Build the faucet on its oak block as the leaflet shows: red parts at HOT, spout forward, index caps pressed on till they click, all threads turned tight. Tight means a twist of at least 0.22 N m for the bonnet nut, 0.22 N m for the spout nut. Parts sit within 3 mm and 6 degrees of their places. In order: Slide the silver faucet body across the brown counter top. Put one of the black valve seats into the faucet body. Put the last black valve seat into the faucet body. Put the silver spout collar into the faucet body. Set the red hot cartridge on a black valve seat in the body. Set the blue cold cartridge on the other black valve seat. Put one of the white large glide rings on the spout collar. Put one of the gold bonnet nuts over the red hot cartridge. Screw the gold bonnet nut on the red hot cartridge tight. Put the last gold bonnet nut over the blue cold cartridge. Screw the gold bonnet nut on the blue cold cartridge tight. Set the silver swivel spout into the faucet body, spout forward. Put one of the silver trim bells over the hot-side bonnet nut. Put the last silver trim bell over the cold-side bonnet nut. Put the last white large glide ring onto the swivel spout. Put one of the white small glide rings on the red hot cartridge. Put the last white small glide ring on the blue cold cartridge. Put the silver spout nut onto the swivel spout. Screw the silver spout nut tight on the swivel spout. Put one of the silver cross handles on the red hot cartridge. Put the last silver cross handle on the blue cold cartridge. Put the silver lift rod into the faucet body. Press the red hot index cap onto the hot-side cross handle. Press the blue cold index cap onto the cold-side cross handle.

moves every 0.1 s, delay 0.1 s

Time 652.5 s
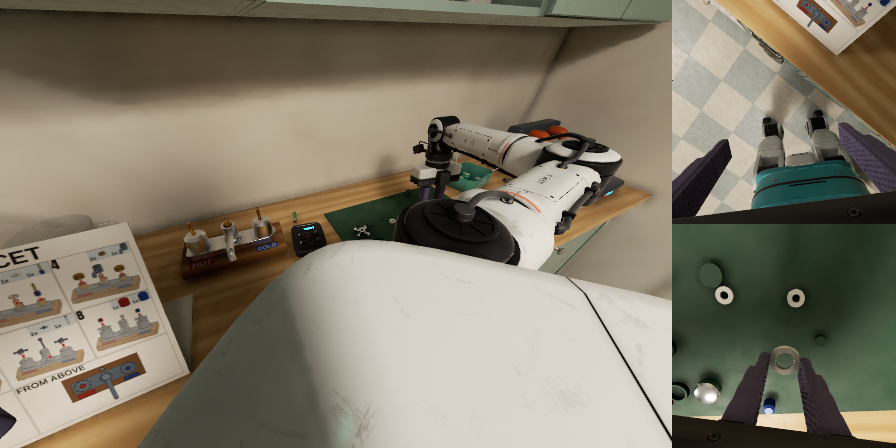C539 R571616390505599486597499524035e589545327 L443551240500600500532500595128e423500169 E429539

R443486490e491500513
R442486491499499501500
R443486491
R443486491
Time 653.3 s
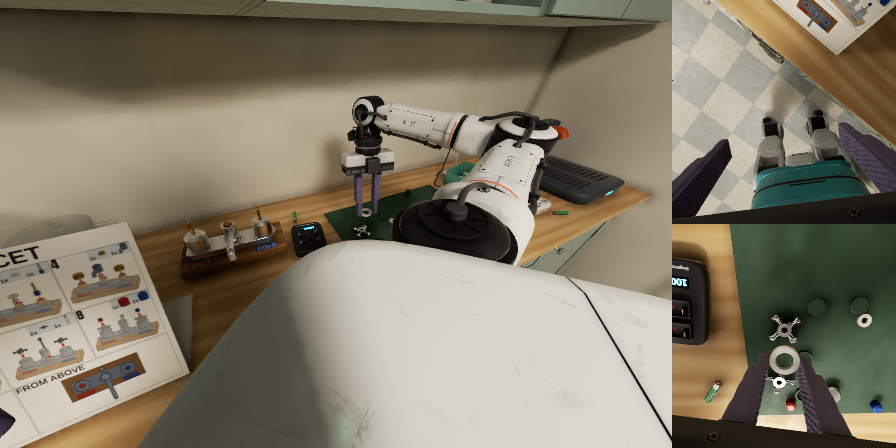C539 R517603381505599485597499525035e573542345 L443551240500600500532500595128e423500169 E429539

R443488490e465504524
R442487491
R443488491
R443489491500499500500
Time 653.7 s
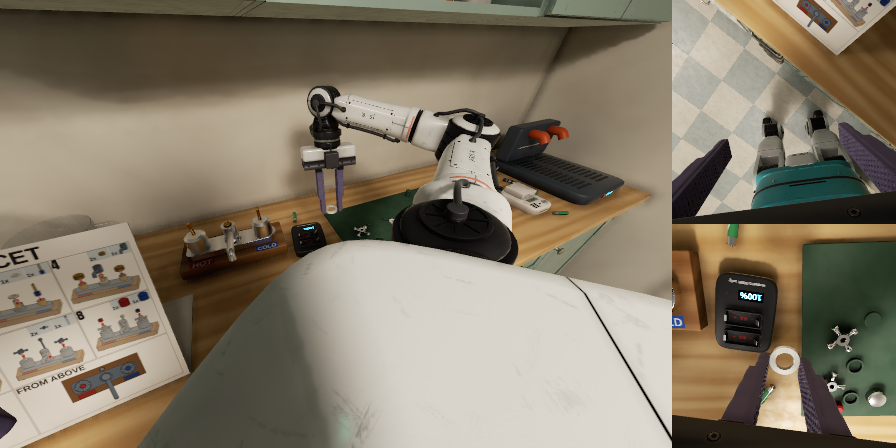C539 R495598377505599485597499526035e560543353 L443551240500600500532500595128e423500169 E429539

R443489490
R443490490
R442491491
R442491491500499501500e446497505 Le500500499
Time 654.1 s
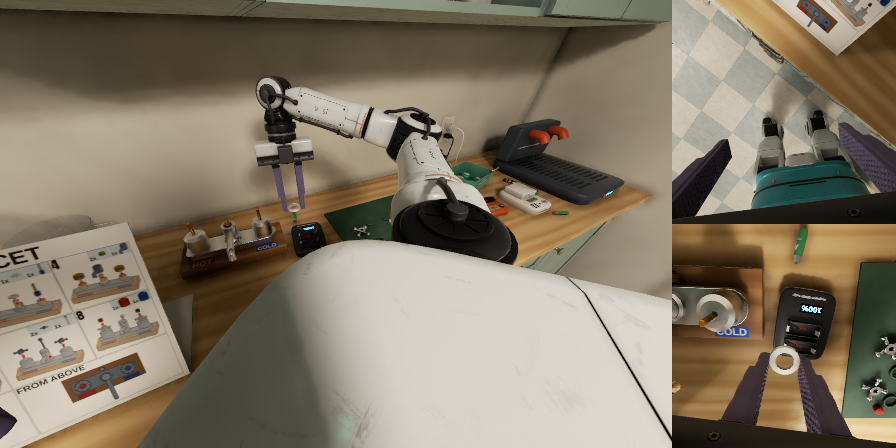C539 R466593372505599485596499527035e532544361 L443551240500600500532500595128e423500169 E429539

R442492491e447493500
R442493491e446496496
R443496490e444496492
R448503491 Le499501500
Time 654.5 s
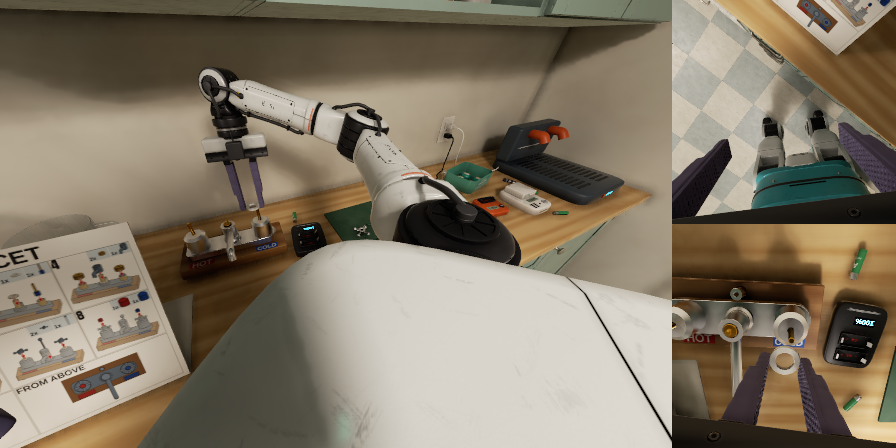C539 R441591368505599484596499528035e507543359 L443552240500600500532500595128e423500169 E429539

R456510493501499501500
R473516497
R488518499
R497512501
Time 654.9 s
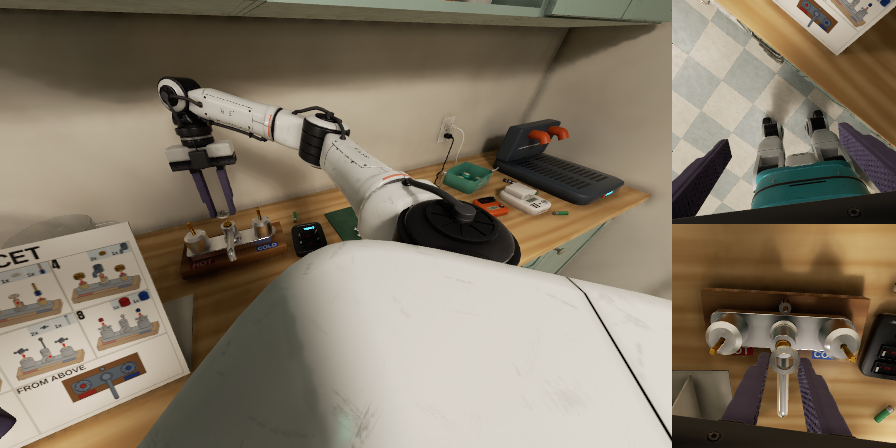C539 R428595366505599485596499529035e495543355 L443551240500600500532500595128e423500169 E429539

hold
R500500500
hold
R501502500
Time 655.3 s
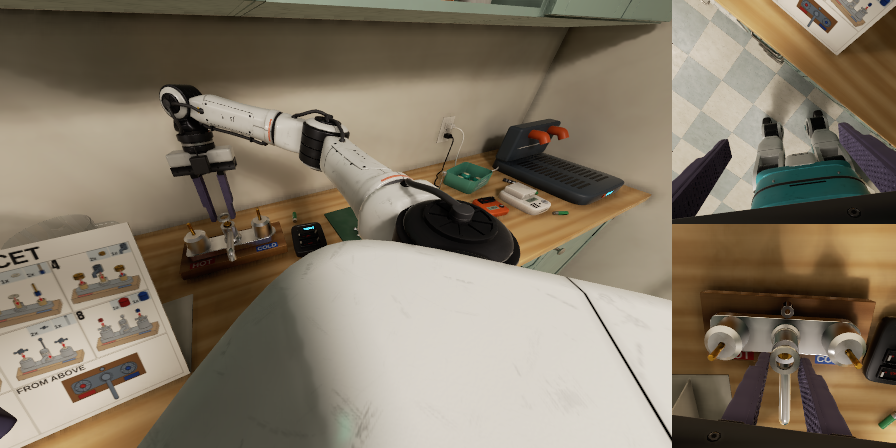C539 R427597366505599485596500529035e495544355 L443552240500600500532500595128e423500169 E429539

R501507500
R500512500
R500513500
R500511500
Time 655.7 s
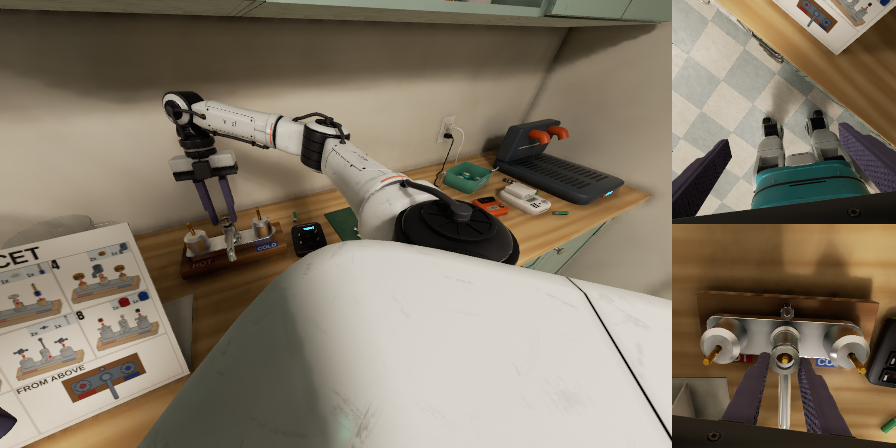C539 R427601366505599485596500529035e496546355 L443552240500600500532500595128e423500169 E429539

R500506500
hold
hold
R500501500499500500511
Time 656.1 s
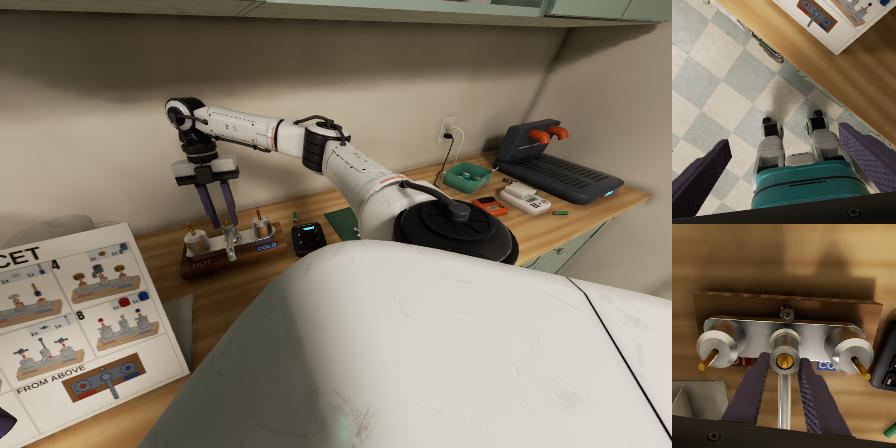C539 R427602366504599486596500529035e496546356 L443552240500600500532500595128e423500169 E429539

hold
hold
hold
hold
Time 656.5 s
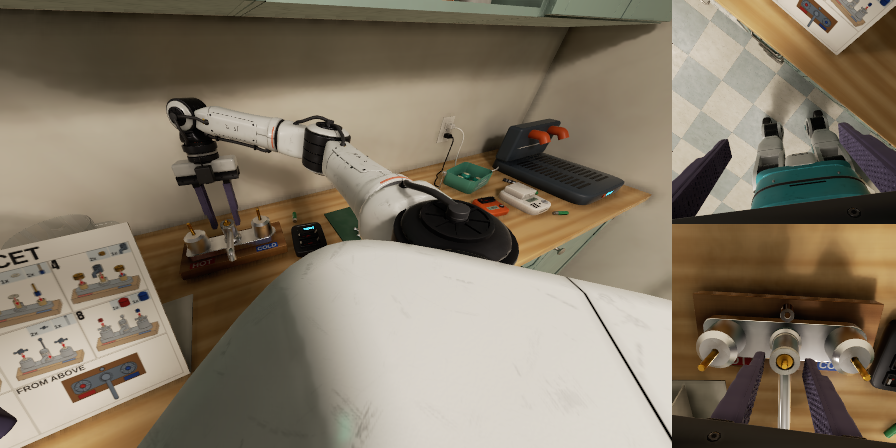C539 R427603366504599485596500529046e496547356 L443552240500600500532500595128e423500169 E429539

hold
R501493500
R502481500
R511474503501498500490
R528474508501496501500
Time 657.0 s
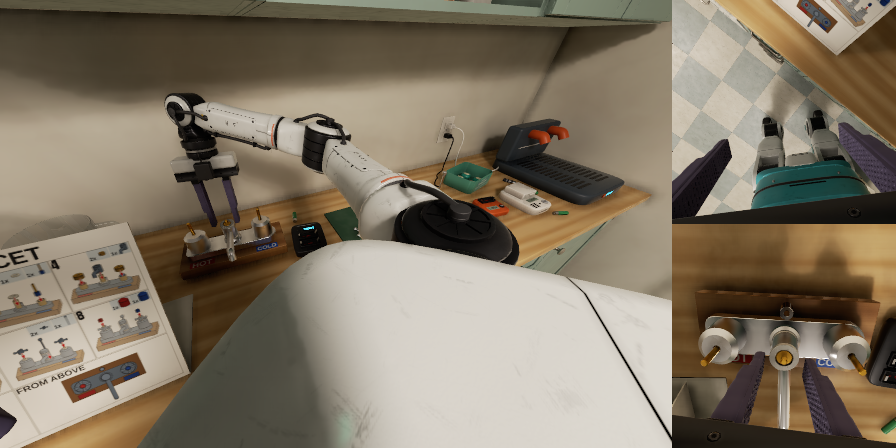C539 R428599366504599485596500529046e496545356 L443552240500600500532500595128e423500169 E429539

R545481512501494501500
R555492514501492501500
R559501515501491501500
R559505515501491501500
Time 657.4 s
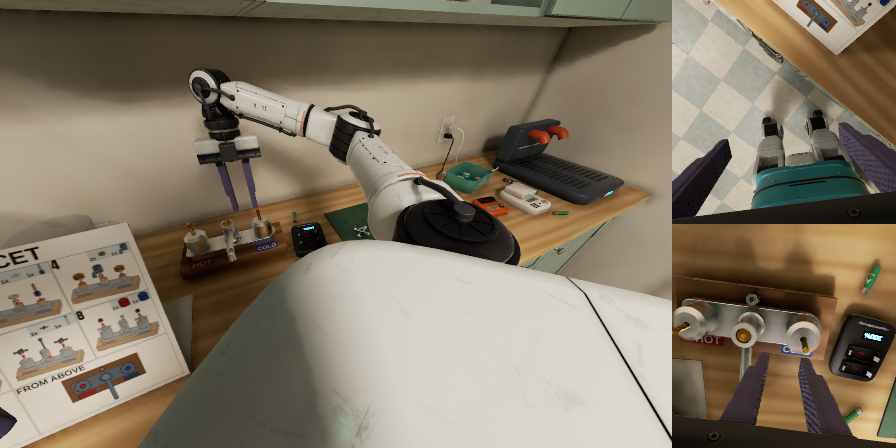C539 R448591371504599488592501539036e519544361 L443551240500600500532500595128e423500169 E429539

R559507516501491501500
R559510516501491501500
R558511517501491501500
R558511517501491501500
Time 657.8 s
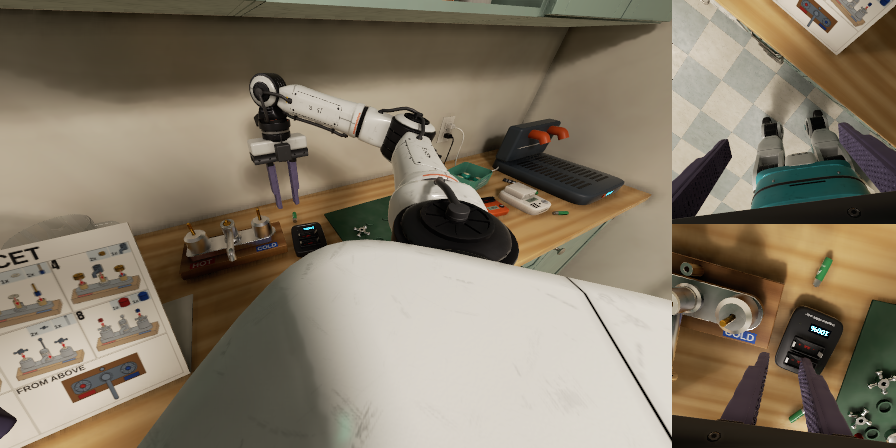C539 R474595378502600491586503551036e545544359 L443552240500600500532500595128e423500169 E429539

R558512517502491501500e548499484
R558513517502491500500e544501482
R557513517501491500500
R557514517501492501500
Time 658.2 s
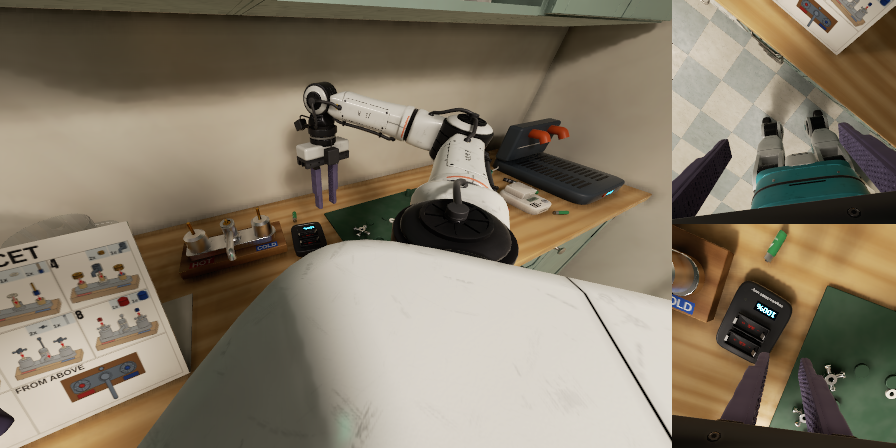C539 R497599385502600494579502561036e560543353 L443551240500600500532500595128e423500169 E429539

R558514517502492501500
R558514517503491500500e530501477
R557514517502491500500e525503479
R557515517502491501500e522502479
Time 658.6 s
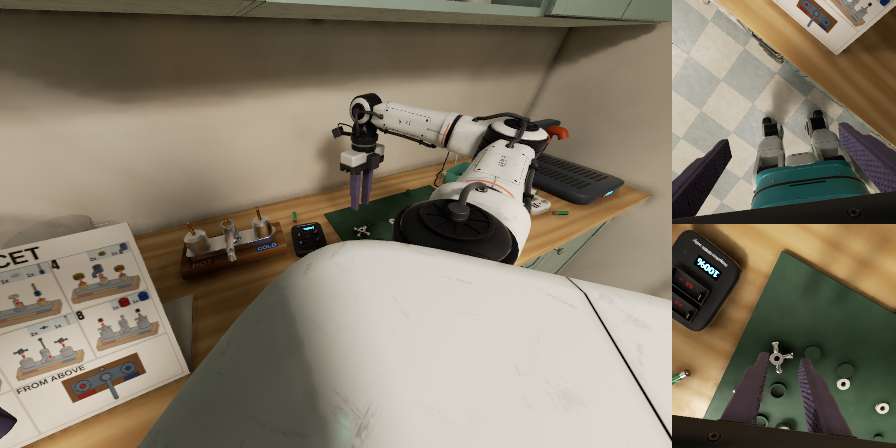C539 R526606393501600497569501572036e578543340 L443552240500600500532500595128e423500169 E429539

R553518516502492501500e517501483
R545522513502493500500e511503489
R531524510502495499500e507504493
R517524506
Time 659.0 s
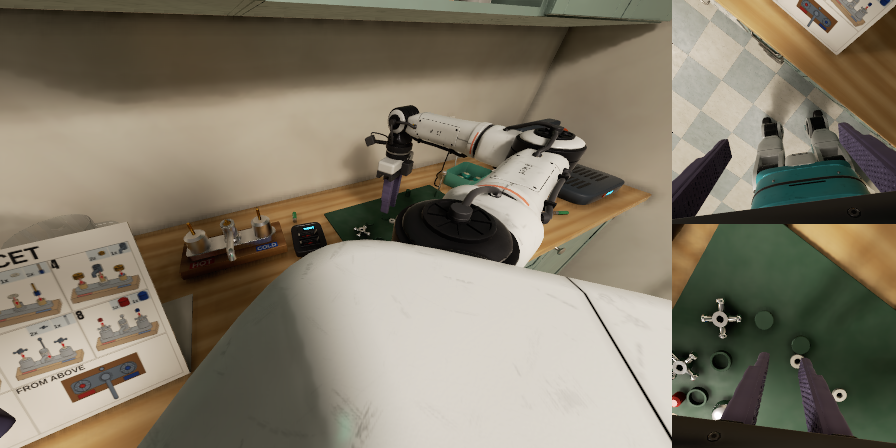C539 R545614399500600499561501579036e583544335 L443551240500600500532500595128e423500169 E429539

R506517502501499500500
R501507501
R500501500
hold
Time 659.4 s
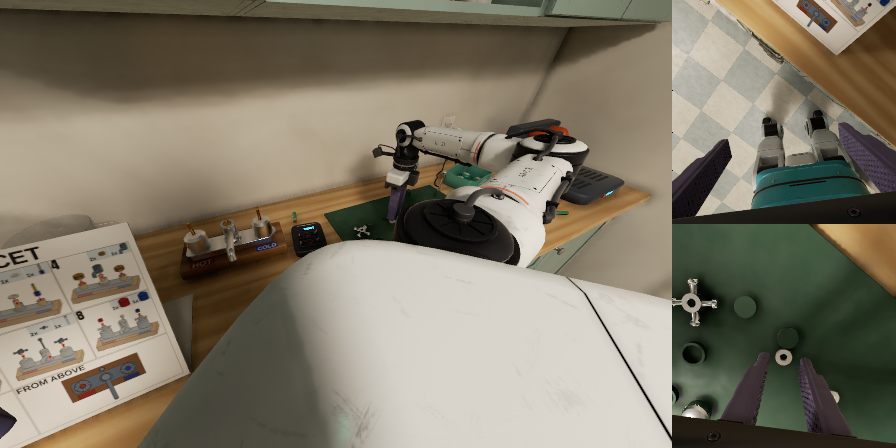C539 R550621401500600500559500581036e584545334 L443551240500600500532500595128e423500169 E429539

hold
R499507500
R498513500
R499514500
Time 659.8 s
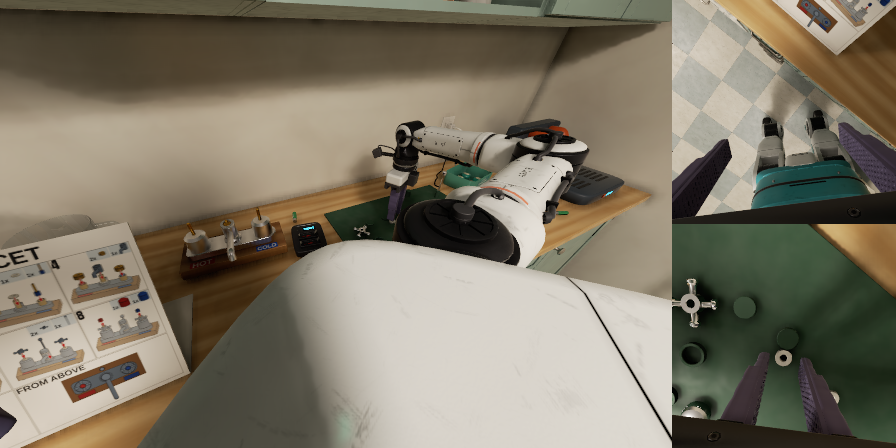C539 R550623401500600500559500581036e583546334 L443551240500600500532500595128e423500169 E429539

R499511500
R500506500
R500502500
hold
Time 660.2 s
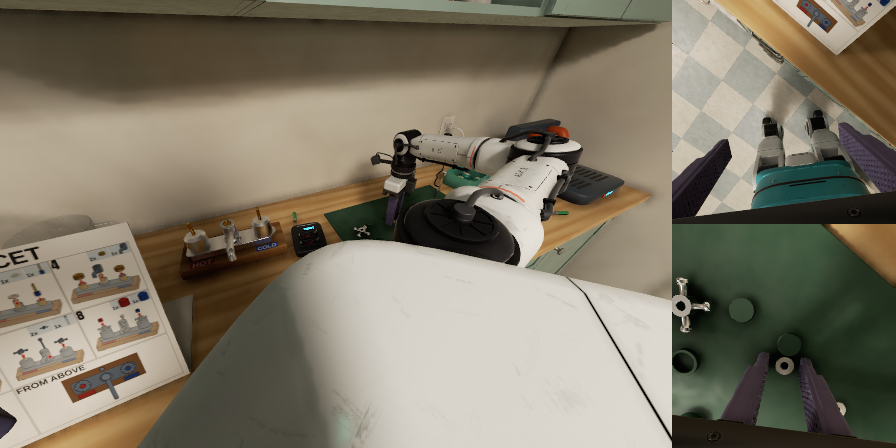C539 R549627401500600500559500580036e583546335 L443551240500600500532500595128e423500169 E429539

R500500500500500500464
hold
hold
hold
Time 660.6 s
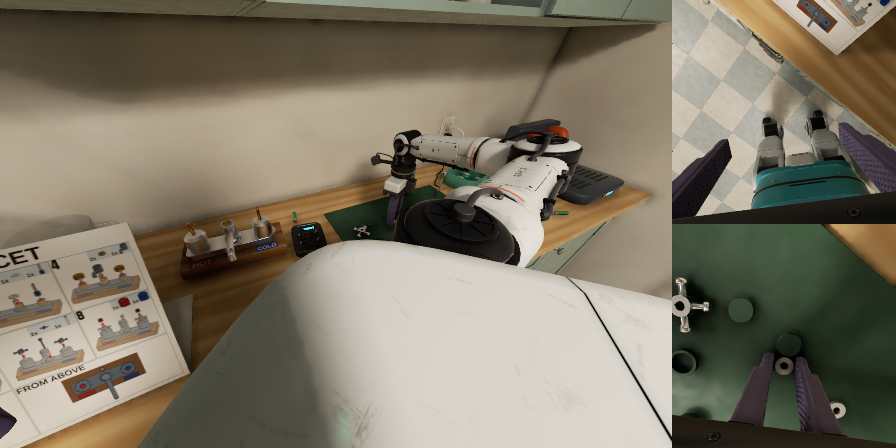C539 R549627401500600500559500581021e583546335 L443551240500600500532500595128e423500169 E429539

hold
hold
R498489499
R493478498e500497501
R481472494e499498502
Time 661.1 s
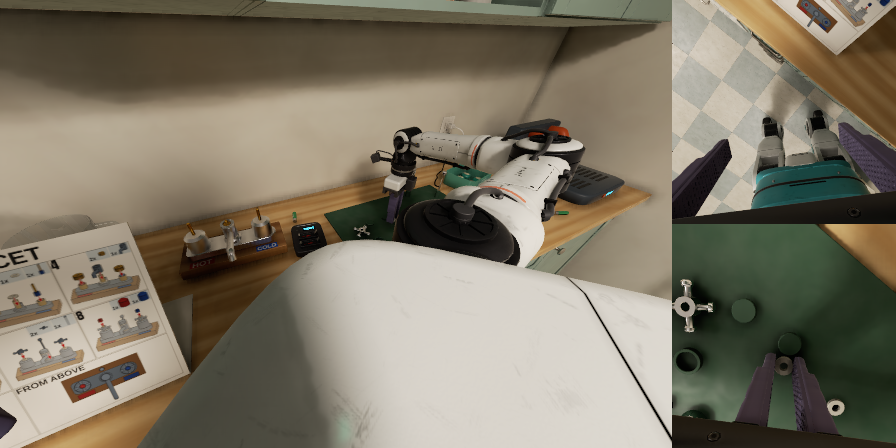C539 R549624400500600501559500580021e583545334 L443551240500600500532500595128e423500169 E429539

R467471490500501500500e495497507
R456475487e489496511 Le500499500
R449480486499501500500e484498516
R447482485499501500500
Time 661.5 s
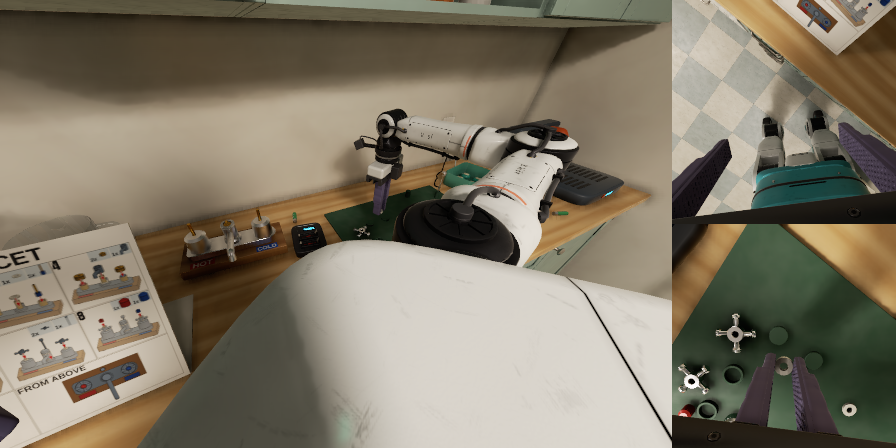C539 R530611395500600501560499580021e580544339 L443552240500600500532500595128e423500169 E429539

R447482484499501500500
R447483484500502500500
R447483485
R447484485500501501500
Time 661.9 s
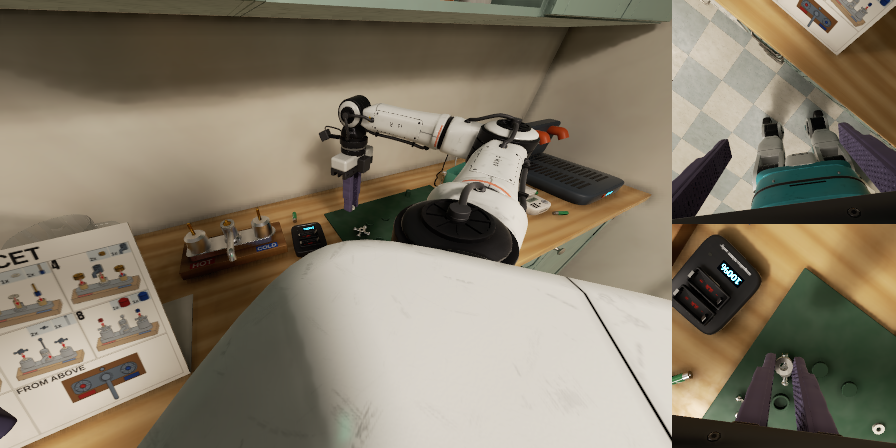C539 R509604389501600501562499578021e572543345 L443552240500600500532500595128e423500169 E429539

R447485484499501501500
R446487484
R446488485500501500500
R446489485500502500500
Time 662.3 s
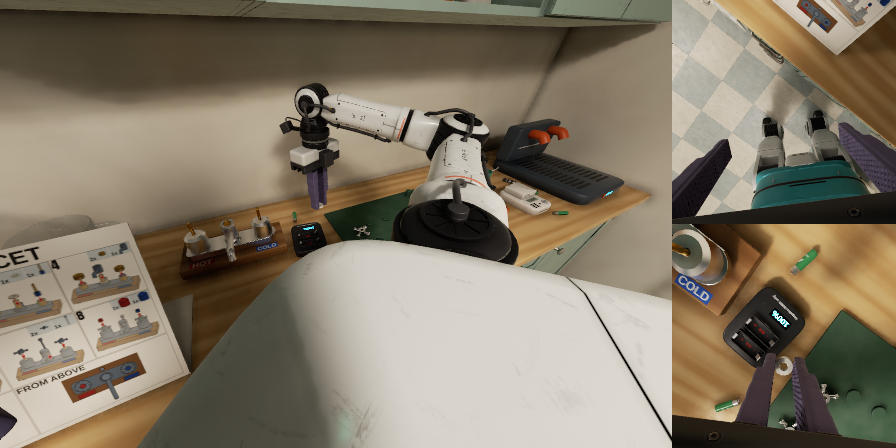C539 R486598382501600500563500578021e557543354 L443552240500600500532500595128e423500169 E429539

R445490484
R445491484500501501500
R445492484501501501500e451497506 Le500500499
R445494484501501500500
